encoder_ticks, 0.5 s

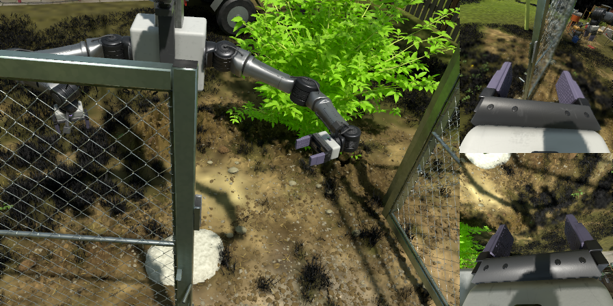R joints 85 70 -84 126 -83 104 -145, 366 -339 1044, -22 -9 -97, 37 -93 0, 94. L joints 69 66 -62 55 -17 82 -87, 583 512 1150, 37 -92 -9, -93 -37 0, 80. Torso joints 353. Camera 1576 183 1965, -76 6 -64, 1 100 7
3014,2845,1094,3484,1107,3227,401,94,2834,2801,1337,2673,1852,2979,1057,80,353

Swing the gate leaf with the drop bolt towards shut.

3013,2843,1094,3485,1108,3226,404,94,2834,2803,1337,2673,1852,2980,1057,80,353
